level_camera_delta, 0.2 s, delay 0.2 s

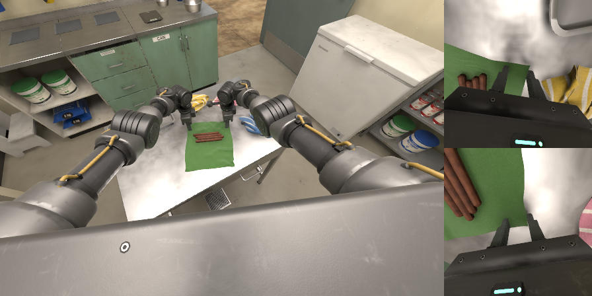R 24 682 555, 0 100 0, -13 0 99, 37. L -178 682 537, 0 100 0, -12 0 99, 38. Base. Head -7 60. Camera 1535, 0 87 50, 100 0 0

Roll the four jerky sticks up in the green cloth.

R500504499500500500495 L500504500500500500495 B500500500
